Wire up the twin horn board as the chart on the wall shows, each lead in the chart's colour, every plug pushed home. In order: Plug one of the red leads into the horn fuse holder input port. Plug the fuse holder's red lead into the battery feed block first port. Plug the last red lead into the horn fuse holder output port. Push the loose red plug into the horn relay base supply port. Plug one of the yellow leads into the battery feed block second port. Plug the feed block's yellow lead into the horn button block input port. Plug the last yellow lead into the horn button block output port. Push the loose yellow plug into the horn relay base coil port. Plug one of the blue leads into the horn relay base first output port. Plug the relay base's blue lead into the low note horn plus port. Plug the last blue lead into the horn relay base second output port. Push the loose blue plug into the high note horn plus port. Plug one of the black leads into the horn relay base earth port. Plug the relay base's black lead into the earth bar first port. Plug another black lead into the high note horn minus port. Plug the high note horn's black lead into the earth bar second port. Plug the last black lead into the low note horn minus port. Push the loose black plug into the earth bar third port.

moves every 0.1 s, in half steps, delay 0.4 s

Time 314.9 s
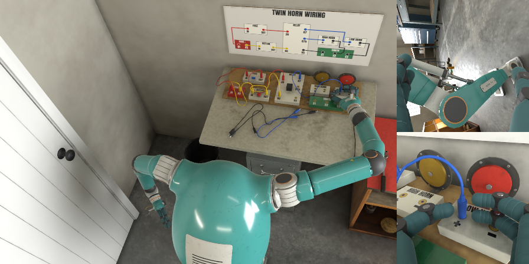C555 R611858535488520597599497513020t500481629i512518630m488518631e605818409 L378973422541537417480593531126t500575645i512426647m488426647e364878466

R498464469498500495500
R490466463494504484500
R479474463487506470500
R470480465480504456500
R464484469477502448500
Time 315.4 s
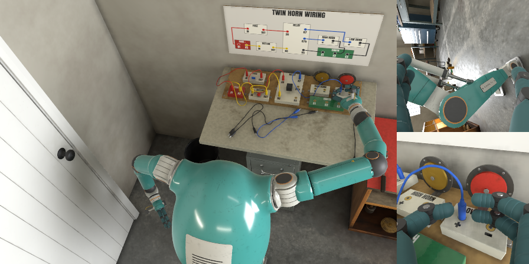C555 R612852531488520597599497513020t500481629i512518630m488518631e606813404 L378973422541537417480593531126t500575645i512426647m488426647e364878466

R455486467473500447500
R447490466469496447500
R442494468468490449500
R439500471466482452500
R433504473464478458500
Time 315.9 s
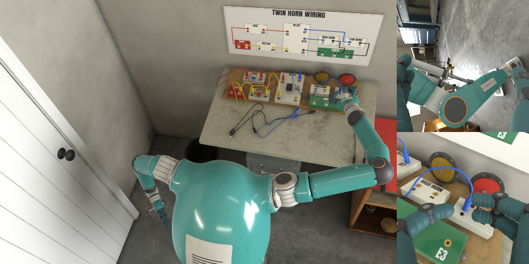C555 R605846522502537593593464512020t500481629i512518630m488518631e605806394 L378973422541537417480593531126t500575645i512426647m488426647e364878466

R428508475462472462500
R424512480462466466500
R422516483463464471500
R419520486461460474500
R419524491462460477500
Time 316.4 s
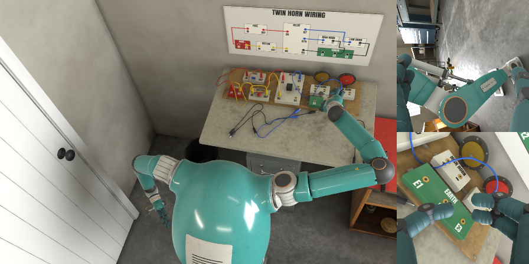C555 R588846513511560579566436539020t500481629i512518630m488518631e605803397 L378973422541537417480593531126t500575645i512426647m488426647e364878466

R421528496462462481500
R424532499460464487500
R429536502458468490500
R441538505464474493500
R456538505471482496500
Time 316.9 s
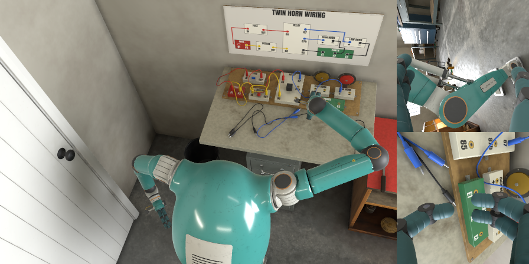C555 R567852508505582558528444577020t500481629i512518630m488518631e602802413 L378973422541537417480593531126t500575645i512426647m488426647e364878466

R474528504481492498500
R490514502492498499500
R498504499
hold
hold
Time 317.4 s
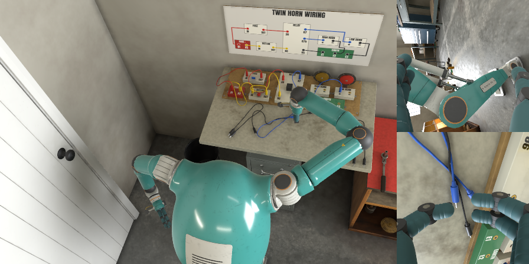C555 R551862508501596530504470595020t500481629i512518630m488518631e595804431 L378973422541537417480593531126t500575645i512426647m488426647e364878466

R501520503502504501500
R499536502500506500500
R500538500
R500526500
R500520500
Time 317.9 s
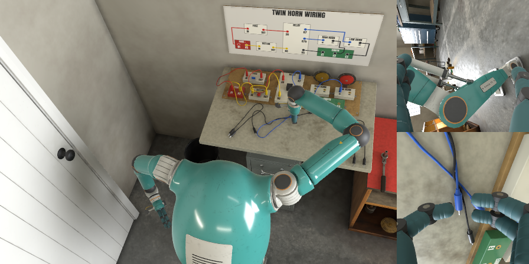C555 R550863508501596528504472596020t500481629i512518630m488518631e595805432 L378973422541537417480593531126t500575645i512426647m488426647e364878466

R500512500
hold
R499510502t500500501
hold
hold
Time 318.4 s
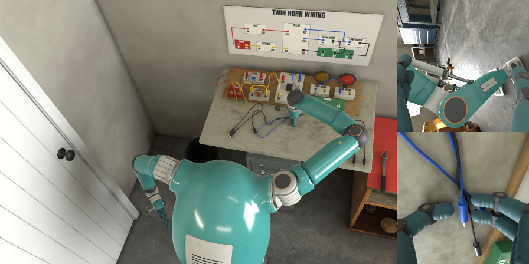C555 R550870508502596528506472596019t500481629i512518630m488518631e595807433 L378973422541537417480593531126t500575645i512426647m488426647e364878466

Rt500505501i500495500m500495499
R501510503
Rm500495500
R501510503t500504500i500495500m500495500
Ri500495500m500495500
Rt500503500i500495500m500499500
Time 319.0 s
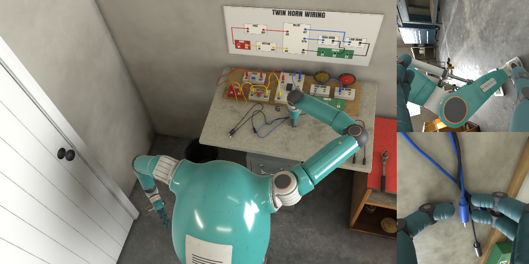C555 R550870508502596527506473596015t500484629i512516630m488516631e595807433 L378973421541537417480593531126t500575645i512426647m488426647e364878466

Rt500499501i500495500m500501500
Ri500495500
Rt500501500i500500499m500498500
Rt500503499i500499499m500497499
hold
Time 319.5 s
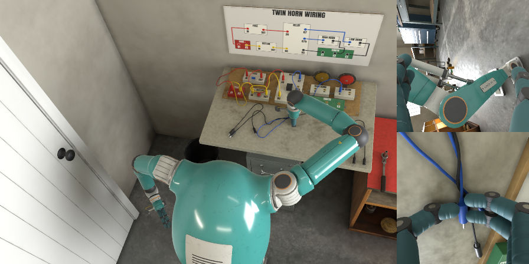C555 R550871508502596527506473596005t500488629i512509630m488511631e595807433 L378973421541537417480593531126t500575645i512426647m488426647e364878466

Rt500503499i500498499m500497499
hold
hold
R501500503
R501488503
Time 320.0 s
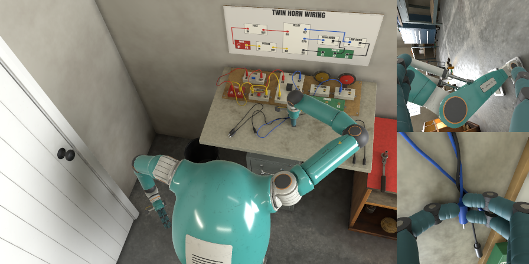C555 R550871508502596527506473596005t500488629i512508631m488511631e595807433 L378973421541537417480593531126t500575645i512426647m488426647e364878466

R504482491497500501500
R512486468490500502500
R519496452484500502500
R523500449479500502500
R523502449478500501500
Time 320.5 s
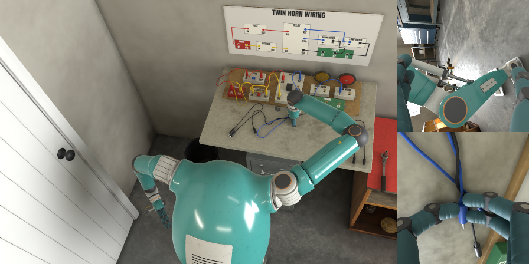C555 R550869508502596527506473596005t500488629i512508631m488511631e595807433 L378973422541537417480593531126t500575645i512426647m488426647e364878466

R520502450479500502500
R520500450480500500500
R520500450480500500500
R517506462484500502500
R508518482491500500500
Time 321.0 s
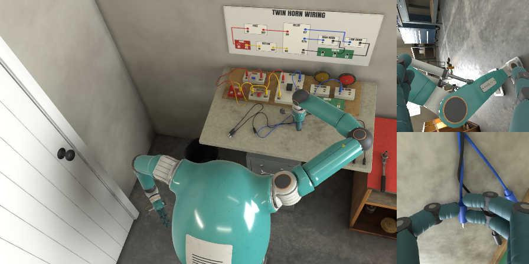C555 R555868496500599511506489599005t500488629i512508631m488511631e598806426 L378973422541537417480593531126t500575645i512426647m488426647e364878466

R502524495
R498522499
R500518500
R500518500
R500512500
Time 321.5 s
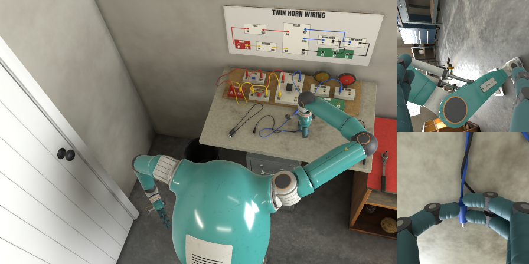C555 R559871486500600499506501600005t500488629i512508631m488511631e599806424 L378973422541537417480593531126t500575645i512426647m488426647e364878466

R500502500
R500492500
R500480500
R500476500
hold
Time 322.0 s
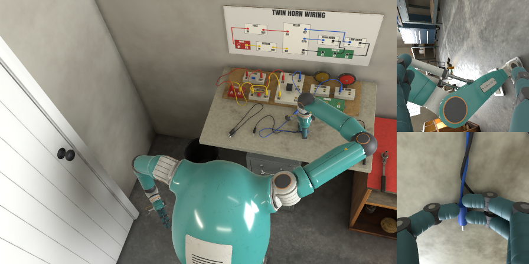C555 R559871486500600499506501600004t500487628i512507630m488510629e599806424 L378973421541537417480593531126t500575645i512426647m488426647e364878466

R500496500
hold
hold
R500502500502500501500
R501504503504500500500
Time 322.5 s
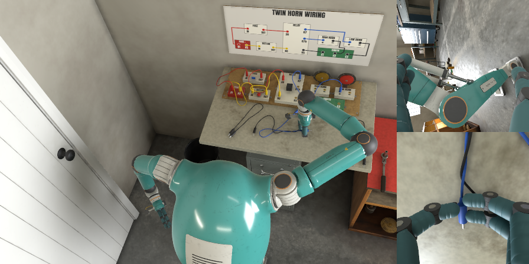C555 R559868486500600499506501600005t500488629i512508631m488511631e599805423 L378973422541537417480593531126t500575645i512426647m488426647e364878466

R502514501
R500520500
R500516500
hold
hold
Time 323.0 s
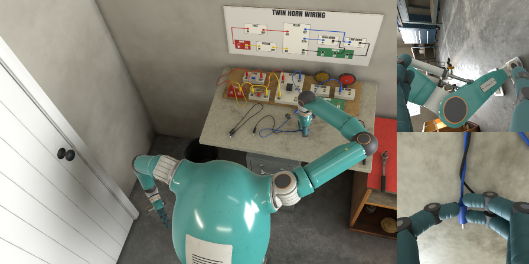C555 R559868486500600501506499600005t500488629i512508631m488511631e600806423 L378973422541537417480593531126t500575645i512426647m488426647e364878466

hold
R500502500t500502499i500499499m500498499
Rt500501500i500499500m500499500
Rt500499500i500501500m500501500
Rt500497500i500503500m500503500
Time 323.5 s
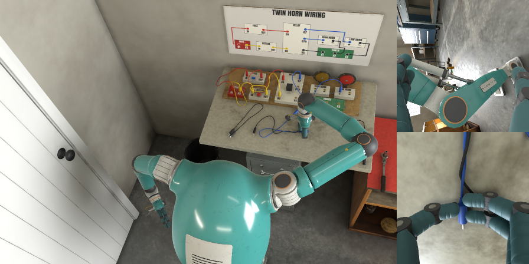C555 R559871486500600501506499600005t500488629i512508631m488511631e600806423 L378973422541537417480593531126t500575645i512426647m488426647e364878466

Rt500495500i500505500m500505500
Rt500494500i500509500m500507500
Rt500496500i500507500m500505500
hold
hold
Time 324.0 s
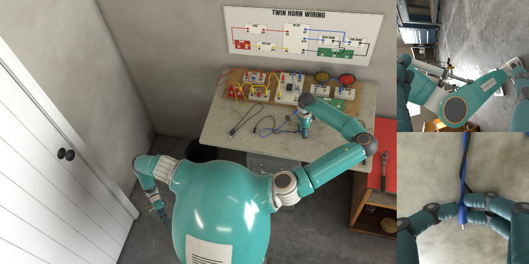C555 R559871486500600501506499600010t500485629i512510631m488513631e600807423 L378973422541537417480593531126t500575645i512426647m488426647e364878466

hold
hold
Rt500501500
hold
hold
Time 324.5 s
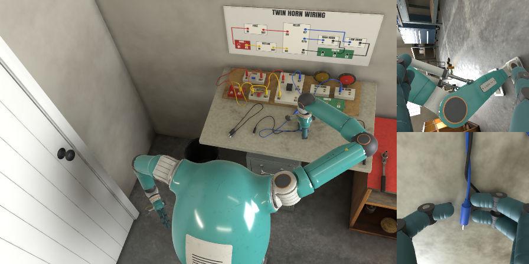C555 R559871486500600501506499600020t500481629i512517631m488518631e600807423 L378973422541537417480593531126t500575645i512426647m488426647e364878466

R500494500
R500484500
R500470500e497482497
R500460500
R500462500
R500480500
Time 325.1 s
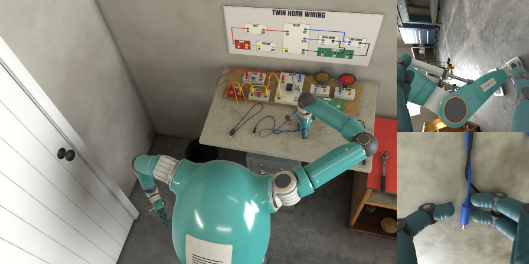C555 R559870486500600501506499600019t500482629i512517631m488518631e600806423 L378973422541537417480593531126t500575645i512426647m488426647e364878466

hold
hold
R499512502504508500500
R501524503512516499500
R504530502514518498500
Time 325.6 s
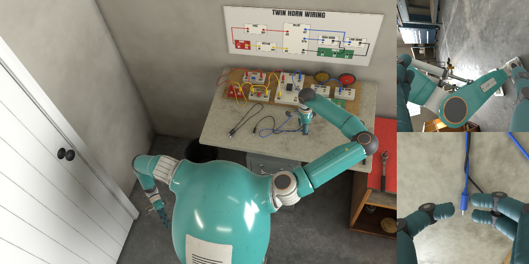C555 R559863486500600501506499600019t500482629i512517631m488518631e599803422 L378973422541537417480593531126t500575645i512426647m488426647e364878466

R502530501512518499500
R500528500507512499500
R499524502
R502518501
R500512500
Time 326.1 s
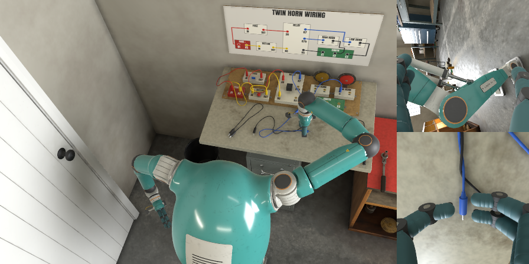C555 R560868487502600508517492598019t500482629i512517631m488518631e601805420 L378973422541537417480593531126t500575645i512426647m488426647e364878466

R500510500
Rt500499502
hold
hold
Rt500503502i500495500m500495500
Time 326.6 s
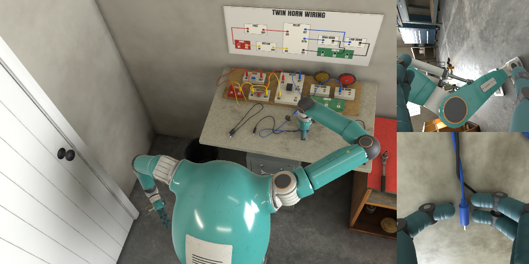C555 R560872487502599510521489597018t500482628i512518630m488518631e601806420 L378973422541537417480593531126t500575645i512426647m488426647e364878466

hold
Rm500495500
Rt500502501i500495500m500495500
Rt500502501m500495500
Rt500497501i500495500m500498499
Rt500498501i500500501m500499499
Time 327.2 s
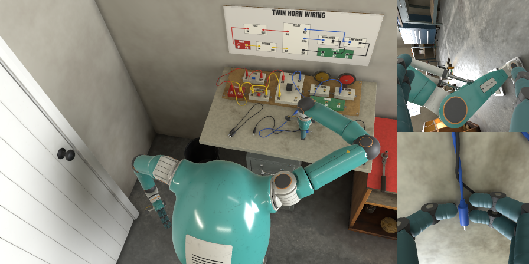C555 R559872487502599510521489597012t500486628i512515630m488514631e601806420 L378973421541537417480593531126t500575645i512426647m488426647e364878466

Rt500501500i500499499m500497498
R501508498t500502500i500499499
hold
hold
hold
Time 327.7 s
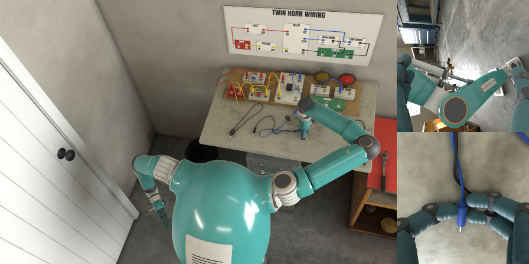C555 R559872487502599511521489597009t500486628i512512630m488511631e601806420 L378973422541537417480593531126t500575645i512426647m488426647e364878466

hold
hold
R500506496497500501500
R499506488493500501500
R497506481488498501500
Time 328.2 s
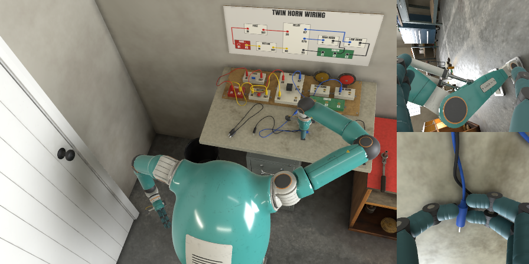C555 R559872487502599510521489597007t500487627i512512629m488510630e601806420 L378973422541537417480593531126t500575645i512426647m488426647e364878466

R496506479488498503500m500497499
R497508477488500503500i500498501
R497510477487500501500
R497510481488500501500t500501500
hold
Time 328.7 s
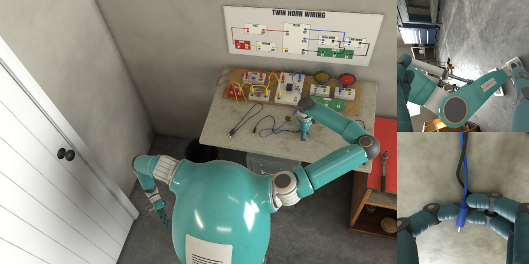C555 R559872485500600505520495598007t500487628i512512629m488510630e601806420 L378973422541537417480593531126t500575645i512426647m488426647e364878466

R500506491
R500498491
R501486494
R499476497t500502499m500497499
R500476500i500498500
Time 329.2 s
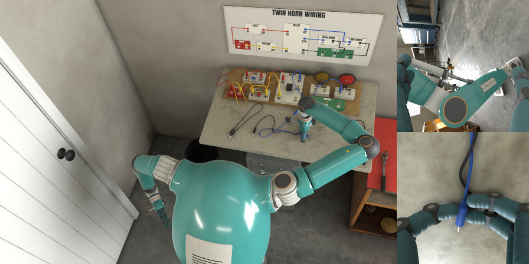C555 R558872482499600499521501598007t500487628i512512629m488510630e601806420 L378973422541537417480593531126t500575645i512426647m488426647e364878466

R500486500
Rm500497499
Rt500503499
hold
hold
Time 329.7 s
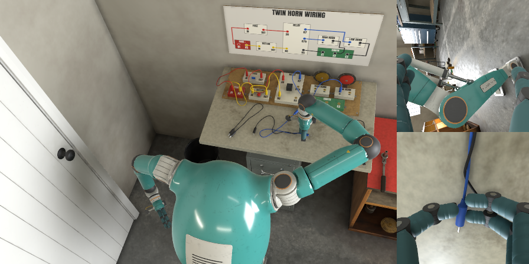C555 R558868481499600498521502598006t500486629i512511630m488510631e601805419 L378973422541537417480593531126t500575645i512426647m488426647e364878466

hold
hold
hold
hold
hold
